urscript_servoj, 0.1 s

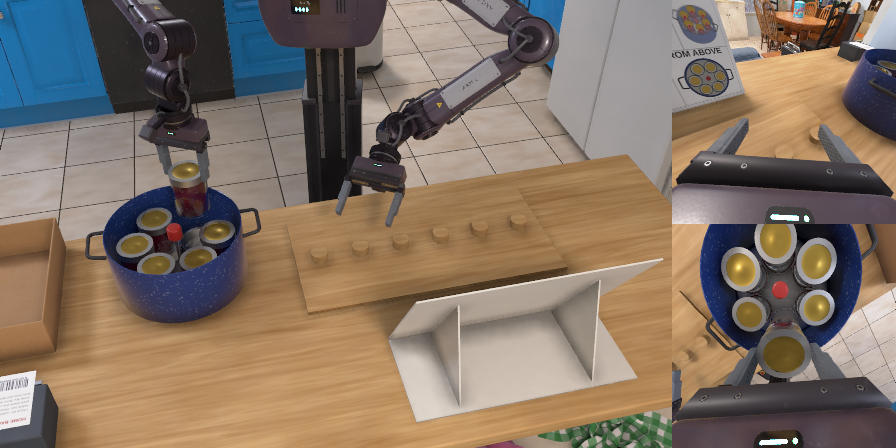R joints 122 46 -131 105 -68 16 -21, 482 -258 220, 0 0 -100, -26 -97 0, 73. L joints 62 51 -124 117 46 -42 -120, 485 104 114, 85 -29 -44, -33 -95 0, 100. Torso joints 851. Base. Camera 1666 139 1115, -75 -6 -66, -6 100 -3
servoj([2.1294, 0.8066, -2.2847, 1.8256, -1.1897, 0.2879, -0.3685]) # right
rq_move(85) # right
servoj([1.0815, 0.8951, -2.1664, 2.0378, 0.7996, -0.7398, -2.0861]) # left
rq_move(23) # left
set_torso([0.851])
set_base([0.000, 0.000, 0.0000])

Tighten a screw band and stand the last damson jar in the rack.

servoj([1.9731, 0.8234, -2.2334, 1.7918, -1.1540, 0.1830, -0.3902]) # right
rq_move(108) # right
servoj([1.0806, 0.8947, -2.1670, 2.0369, 0.8016, -0.7387, -2.0868]) # left
set_base([0.000, 0.000, 0.0001])
